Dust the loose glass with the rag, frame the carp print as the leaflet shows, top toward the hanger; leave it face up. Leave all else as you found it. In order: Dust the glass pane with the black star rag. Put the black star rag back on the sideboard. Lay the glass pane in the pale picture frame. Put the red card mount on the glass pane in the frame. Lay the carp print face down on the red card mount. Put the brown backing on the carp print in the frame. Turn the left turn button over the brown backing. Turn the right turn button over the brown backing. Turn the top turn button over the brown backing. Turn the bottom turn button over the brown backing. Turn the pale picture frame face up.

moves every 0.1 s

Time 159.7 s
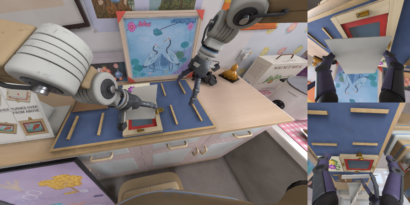C547 R535578338475597496515500401126t500421643i500579644e593500297 L487587319524586545403523509122t500570647i500431647e418510282 E490547

R502501500502499489500 L501504498487489509500
R501500499501500494500 L501505498487489509500
R500500499500500497500 L501506498488489509500
L501509498488489509500e534499499
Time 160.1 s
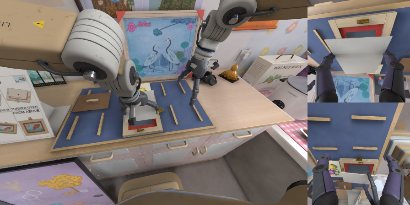C547 R536579338483598497515500401126t500421643i500579644e586498298 L487590318507595531401510490122t500570647i500431647e432508282 E490547

L500516498491492506500e528501499
R499498498 L500520498495496504500e518506501
L499515498
L499508499500499500500
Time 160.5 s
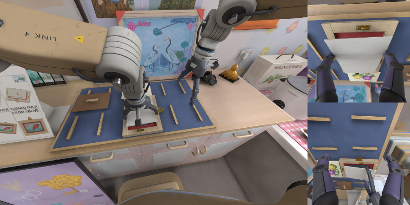C547 R536578338483598497515500401126t500421643i500579644e586498298 L487597317500597525401504484122t500570647i500431647e440509282 E490547

L499502499500499500500
hold
hold
hold
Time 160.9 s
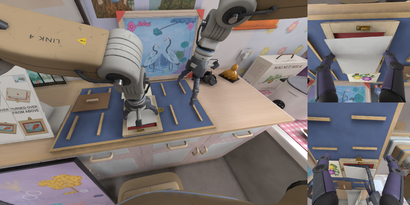C547 R536578338483598497515500401126t500421643i500579644e586498298 L487597317500597524402504483122t500570647i500431647e440510283 E490547

Lt500484503i500525504
hold
hold
L499501500499501500500
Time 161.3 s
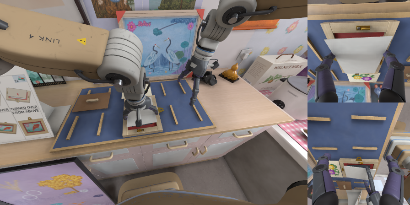C547 R536578338483598497515500401126t500421643i500579644e586498298 L487597318500597524401504483122t500571646i500432647e440510283 E490547

L499503500498501499500
L500504500
L499503499499500500500
L498502499
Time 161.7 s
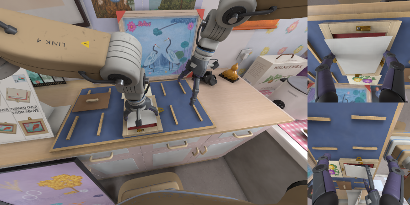C547 R536578338483598497515500401126t500421643i500579644e586498298 L487600318500598522401504484122t500571646i500432647e440511283 E490547

L497501498
L498502499500501502500
L499503500499501504500
L500502502
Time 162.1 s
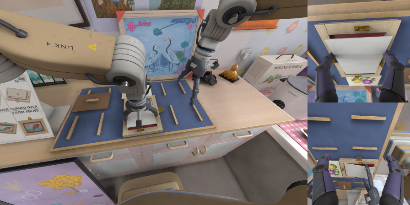C547 R536578338483598497515500401126t500421643i500579644e586498298 L487601318497598521401500485122t500571646i500432647e442512284 E490547

L499500503499500501500
L499498503
L499498502
L499499500501500500500
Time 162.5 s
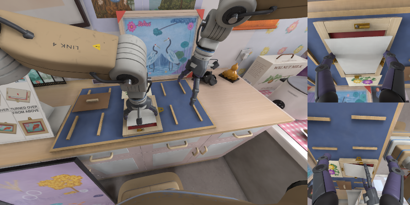C547 R536578338483598497515500401126t500421643i500579644e586498298 L487601320497598520401500485122t500571646i500432647e444513284 E490547

L499501499502500500500
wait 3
Lt500492502i500512503
Lt500501500i500500501
Lt500502500i500498500
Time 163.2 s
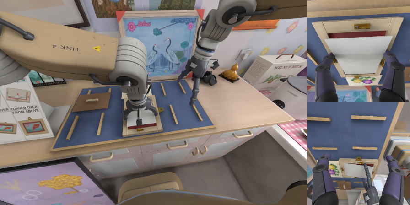C547 R536578338483598497515500401126t500421643i500579644e586498298 L487601320497598521401500485124t500572646i500430647e443513284 E490547

Lt500504500i500496500
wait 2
Li500499500
Li500499499
hold
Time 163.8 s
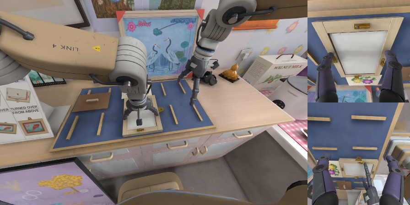C547 R536578338483598497515500401126t500421643i500579644e586498298 L487601320497598521401500485126t500576646i500426647e443513284 E490547

hold
L498483499t500487500i500512500
L495468501
L481469506501500500500t500489500i500511500
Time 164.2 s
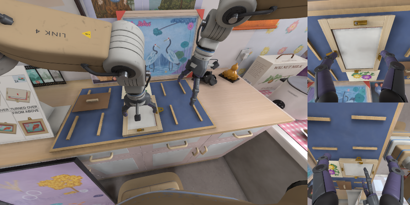C547 R536578338483598497515500401126t500421643i500579644e586498298 L485594320497598522401500485110t500563646i500437647e442509282 E490547

L465479512t500493500i500511500
L455490517501500500500t500494500i500511500e467493498
L452496518502500501500t500495500i500511500
L450498518t500494500i500510500
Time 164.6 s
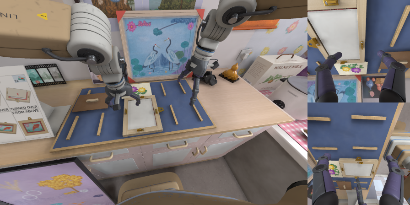C547 R536578338483598497515500401126t500421643i500579644e586498298 L467590328496597524401500485089t500556646i500450647e429505281 E490547

L451499518502500500500t500493500i500504500
L450499518502500500500t500492500i500504500
L449499518503499501500t500502500
L450499518t500499500i500511499
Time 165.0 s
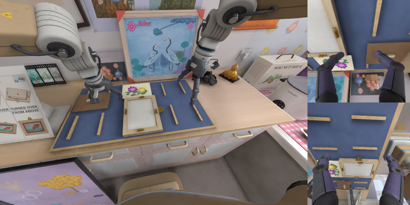C547 R536578338483598497515500401126t500421643i500579644e586498298 L446590336496596526401500484080t500551647i500455647e415507279 E490547

L451499519502500501500t500497500i500501500e477504495
L450499519502500500500t500495499e479504495
L450499518503500500500t500496499e480505495
L453499517t500498500
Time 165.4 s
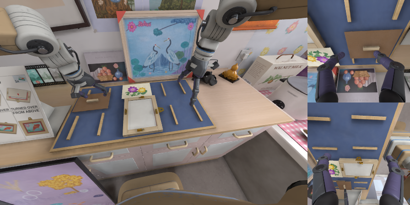C547 R536578338483598497515500401126t500421643i500579644e587498298 L426591344496596529401501485073t500546646i500456647e406509277 E490547

L459498515502500501500
L473499510
L486499504
L495498501
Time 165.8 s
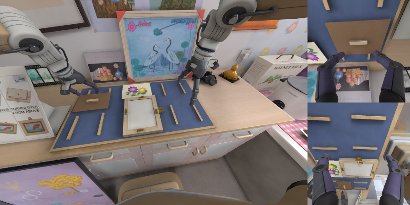C547 R536578338483598497515500401126t500421643i500579644e587498298 L416591348496595530401500485073t500545646i500456647e402511276 E490547

L499498499501499500500
hold
hold
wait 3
L501498499
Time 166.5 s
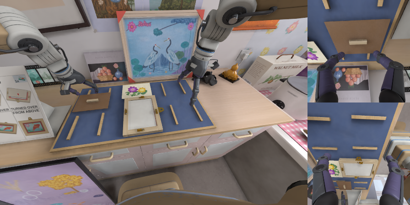C547 R536578338483598497515500401126t500421643i500579644e587498298 L416591348496595530401501484073t500545646i500456647e402511276 E490547

hold
L501499499
hold
hold
L501510499
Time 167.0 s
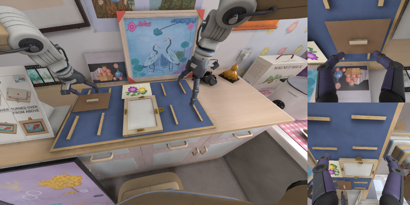C547 R536578338483598497515500401126t500421643i500579644e587498298 L416591349496595530401501484073t500545646i500456647e402511276 E490547

L501522499500500501500
L501526499
L501522499
L500517498
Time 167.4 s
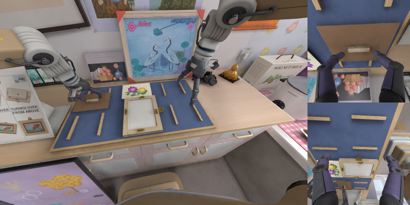C547 R536578338483598497515500401126t500421643i500579644e587498298 L416601349495595530401500484073t500545646i500456647e401516278 E490547

L500513498
L500507499501501500500
hold
L500500498
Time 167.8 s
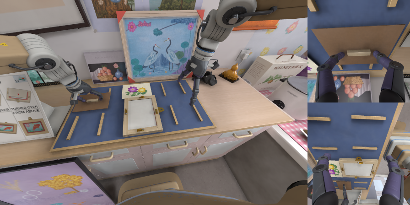C547 R536578338483598497515500401126t500421643i500579644e587498298 L416604349495595531401500485073t500545646i500456647e400518279 E490547

hold
Lt500496500i500505500
hold
Lt500496500i500505500
Lt500495500i500505500
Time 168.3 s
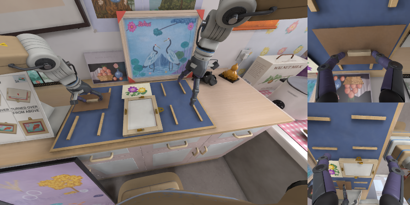C547 R536578338483598497515500401126t500421643i500579644e586498298 L416604349496595531401500485067t500542646i500457646e400518279 E490547

Lt500495500i500505500
Lt500495500i500505500
Lt500497499i500505500
Lt500491498i500514498
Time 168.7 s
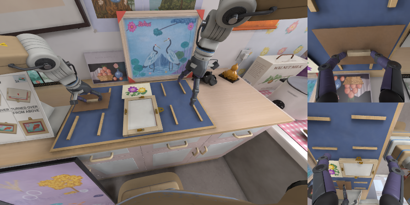C547 R536578338483598497515500401126t500421643i500579644e587498298 L416604349495595531401500485061t500538646i500460646e400518279 E490547

Lt500485497i500523496
Lt500484497i500523496
Lt500481496i500525495
Lt500480496
hold
Lt500481496
hold
L501499499
L501495499
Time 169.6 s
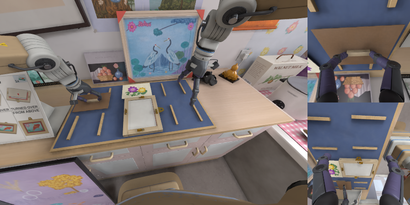C547 R536578338483598497515500401126t500421643i500579644e587498298 L416604349495595531401500485054t500535646i500464646e400518279 E490547

L500489499
L500478499
L502470498
L509466496500505501500
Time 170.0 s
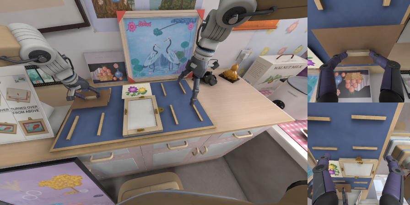C547 R536578338483598497515500401126t500421643i500579644e587498298 L416597348495595531401500485054t500534646i500464646e401514277 E490547

L517469494499511500500
L524479492499516500500
L527491490499518500500
L530498489499520500500
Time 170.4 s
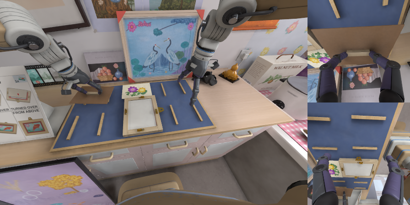C547 R536578338483598497515500401126t500421643i500579644e587498298 L425588346501595530400499505054t500534646i500464646e402509275 E490547

L530499490499520500500
L529500490499520500500
L529499490500519500500
L530499490500519500500
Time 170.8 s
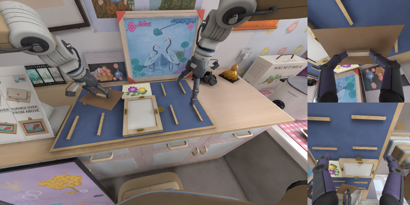C547 R536578338483598497515500401126t500421643i500579644e586498298 L438589342509596528406499534054t500534646i500464646e404508276 E490547

L529499491499519499500e512497504
L529500490499520499500
L528499490499520500500
L529499490499519500500
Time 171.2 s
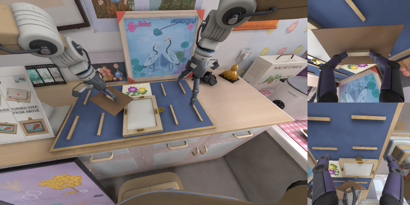C547 R536578338483598497515500401126t500421643i500579644e586498298 L450589338516596523419500559054t500534646i500464646e409507277 E490547

L530499491499519499500
L530500491499520499500
L529500490499520500500
L529499490500519500500
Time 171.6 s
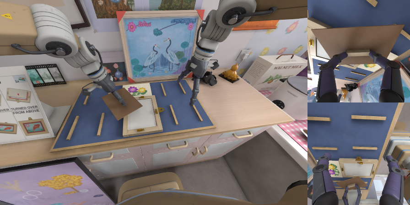C547 R536578338483598497515500401126t500421643i500579644e586498298 L463590335522596516439501579054t500534646i500464646e415507279 E490547

L529499490500519499500
L529499490499520500500
L529500490499520500500t500483496i500526493
L530501491500519500500
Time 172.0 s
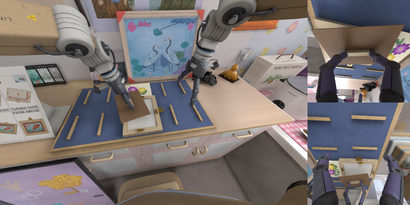C547 R536578338483598497515500401126t500421643i500579644e586498298 L475590331526596508464502593054t500534646i500464646e423507281 E490547

L528504491500518499500
L520512493500514499500
L510519495500508500500
L504516497500503500500
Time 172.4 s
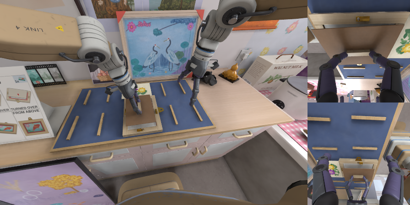C547 R536578338483598497515500401126t500421643i500579644e586498298 L484595329527596502483502598054t500534646i500464646e430510283 E490547

L502508498
L500502499
hold
hold
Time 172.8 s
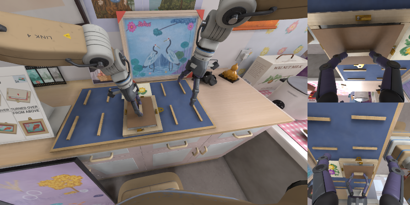C547 R536578338483598497515500401126t500421643i500579644e586498298 L485598329527596502484502599054t500534646i500464646e430512284 E490547

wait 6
L498498498
hold
hold
L499499499500501500500
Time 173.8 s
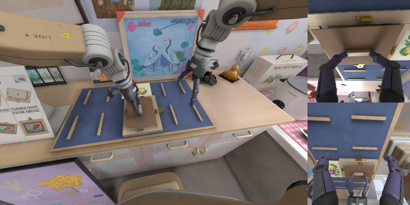C547 R536578338483598497515500401126t500421643i500579644e586498298 L485597328527596502484502599054t500534646i500464646e430512284 E490547

hold
Rt500507503i500494503
Rt500514503i500488503 L499502499499500500500
Ri500488502 L499506500499501500500
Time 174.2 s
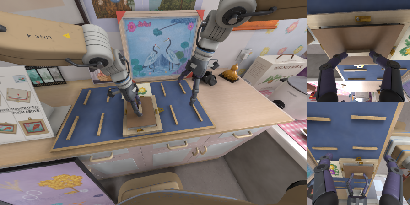C547 R536578338483598497515500401126t500428646i500573646e586498298 L484598329527596502484503599054t500534646i500464646e430512284 E490547

Ri500487500 L499507500
Rt500507500i500489500 L499505500
Rt500506500i500488500 L500502500
Rt500506499i500488500 L501500501
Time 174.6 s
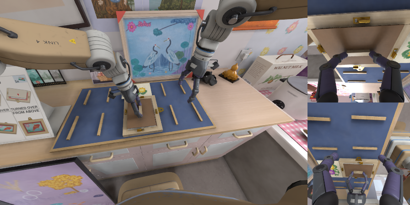C547 R536578338483598497515500401101t500440647i500557647e586498298 L485601329527596501485503599054t500534646i500464646e431514285 E490547

Rt500506499i500488500 L501500500501500499500
Rt500507500i500489500 L500501499502500498500
Rt500508500i500495500 L498502498502500498500
Rt500508500i500496500 L498503498502500498500
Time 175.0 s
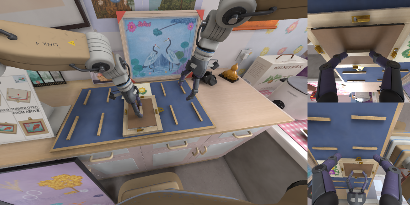C547 R536578338483598497515500401080t500448646i500544647e586498298 L485602330529596503485502599054t500534646i500464646e430515285 E490547

Rt500508500
Rt500498500i500496500
Rt500502500i500488499
Ri500499500
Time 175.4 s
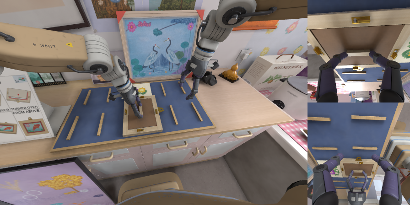C547 R536578338483598497515500401071t500452646i500539646e586498298 L485602329530595504485501599054t500534646i500464646e428515285 E490547

Rt500505500i500503500 Lt500487498i500520496
Lt500496499i500507499
Lt500501500i500499500
Lt500503500i500497500
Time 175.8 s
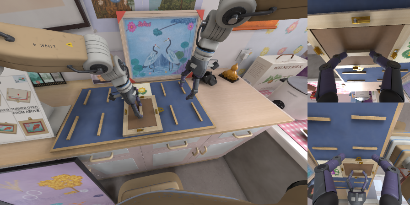C547 R536578338483598497515500401068t500457646i500542646e586498298 L485602330530595504485501599056t500536646i500463646e428515285 E490547

Lt500505500i500496500
Lt500507500i500495500
Li500497500
Lt500502500
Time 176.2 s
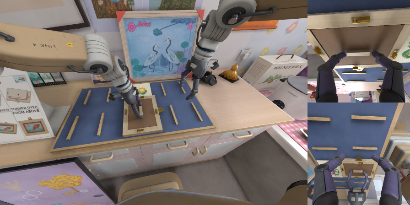C547 R536578338483598497515500401068t500457646i500542646e586498298 L485602329530595504485501599068t500542646i500458646e428515285 E490547

hold
hold
R484503509502501503500 L499489498
R468508519504503506500 L499479497501500499500e499487494
R460511523506503507500 L498477493503499499500
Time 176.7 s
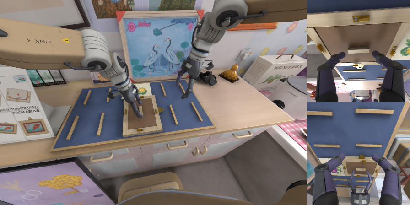C547 R530580342479598500513503401068t500457646i500542646e583501301 L485598329530595504485500599068t500543646i500458646e428512284 E490547

R460511523506503508500 L497480487504497498500
R461510523506504508500 L497486482506496497500
R461510524506504508500 L496490479508495497500
R461510524506503508500 L496496476508495497500
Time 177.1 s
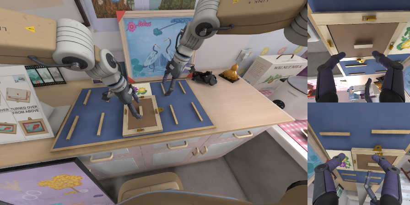C547 R513585352469595508508511401068t500457646i500542646e575507306 L484592323532594514480492598068t500543646i500458646e419506280 E490547

R460511524506503508500 L496499475509495496500
R460511524506504508500 L496502476509495496500
R461511524507504508500 L496502477508495497500
R464510522506503508500 L497502480506496498500
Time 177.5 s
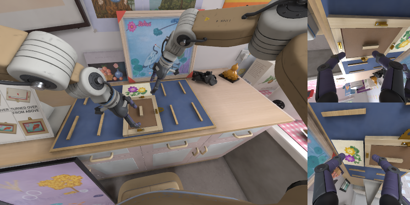C547 R497590362460590516502519402068t500457646i500542646e564516310 L482593314535589529472481594068t500543646i500458646e412505277 E490547

R469508519506503507500 L499501484505497498500
R478506514504502505500 L500500489504498498500
R488502507503501503500 L500499493
R496499502502501502500
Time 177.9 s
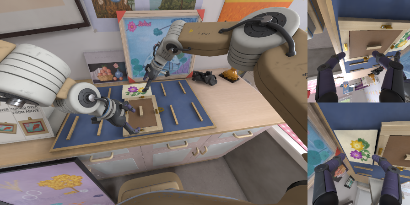C547 R487593369455587521498523403068t500457646i500542646e557522311 L482594309537586535468476592068t500543646i500458646e410504276 E490547

L500499498500500500500
L500499499
hold
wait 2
L501499499
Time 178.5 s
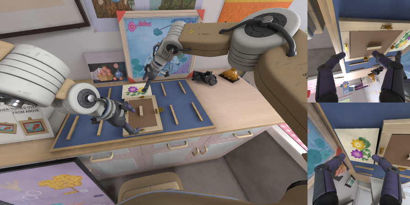C547 R487593369454586523498524403068t500457646i500542646e557522311 L482594309537586535468477592068t500543646i500458646e410504276 E490547

R502499499 L502499499
hold
hold
hold
R500505497 L500504498501499500500
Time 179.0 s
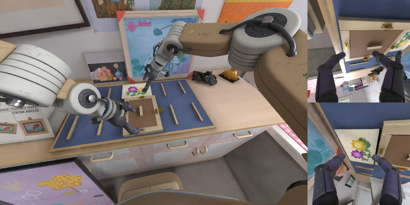C547 R487593369454586523498524403068t500457646i500542646e557522311 L482594309537586535468477592068t500543646i500458646e410504276 E490547

R499511496500500499500 L500509498
R500514497 L500511498e503506505
R501511498 L499510499
R502505494 L498506502
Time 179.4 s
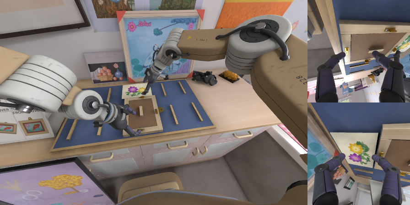C547 R487598369455586522498524403068t500457646i500542646e557525311 L482598309536586536468476591068t500543646i500458646e412507278 E490547

R503501490 L498501506
R503498488 L497498509
R503499487 L498498510i500501500
R501499487 L500499511
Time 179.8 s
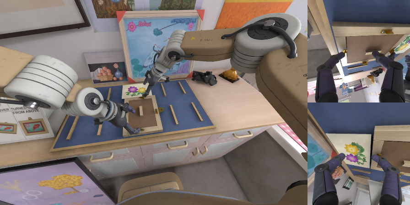C547 R488599365455586523498524403068t500457646i500541646e561524312 L481599313536586535468476592070t500543646i500456646e410508278 E490547

R499499487 L502499510
R497498489i500502500 L504499508i500503500
R496498491 L505499506
R495499493 L505499505i500503500
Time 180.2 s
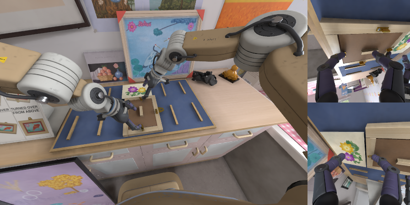C547 R487599361455586523498524403068t500457646i500541646e562523312 L482599317536586535468476592068t500542646i500458646e411509279 E490547

R497497494 L504497503
R503489494 L498489503
R511482492e512486497 L490482505
R522485483e526486497 L479485515i500499500
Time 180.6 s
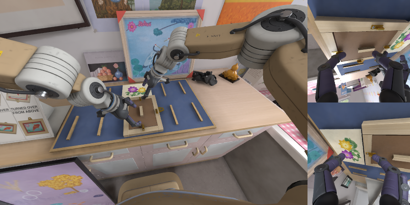C547 R488595358455586523498524403069t500457646i500543646e565520311 L481595319536586536468476592066t500542646i500459646e410508278 E490547

R530493473i500499500e537490497 L470492525
R535498467e542492495 L466497532
R535498467 L465498532
R534499467 L467498530
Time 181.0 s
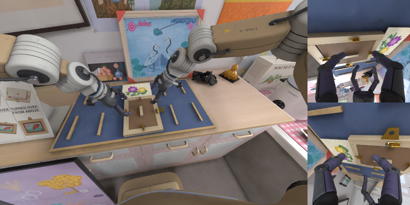C547 R501593346454586523497525403069t500457646i500542646e582515309 L468593331537586535468476592067t500542646i500459646e401510275 E490547

R529499471 L471498526
R519499480 L481498517
R510499490 L490499508
R504499496 L496499502
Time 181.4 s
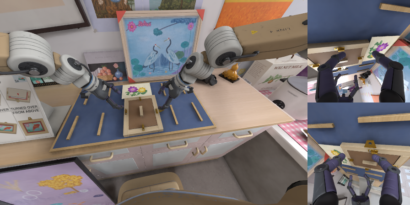C547 R510593338454586523497525403068t500457646i500542646e591514306 L459593339537586535468476592067t500542646i500459646e398512275 E490547

hold
hold
hold
hold
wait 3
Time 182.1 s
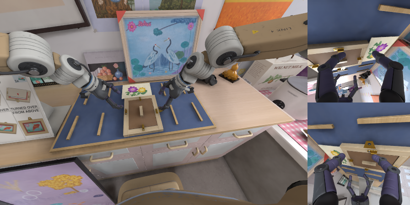C547 R510593338455586523498524403068t500457646i500542646e591514306 L459593339536586536468476592067t500542646i500459646e398512275 E490547

R500504499 L500504499e504501503
R500509500 L500510498
R500511500 L501512499500501500500
R499510499 L501510499
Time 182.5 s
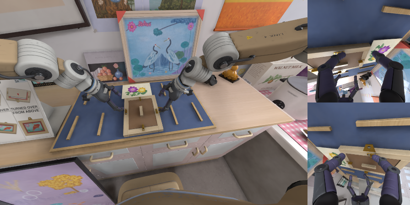C547 R510598338455586522498524403068t500457646i500542646e591516307 L459598339537586535468476592067t500542646i500459646e399513276 E490547

R495505497 L504505500500500500500
R492501496 L507501501
R490498496500500501500 L510499502
R489498497 L511499501
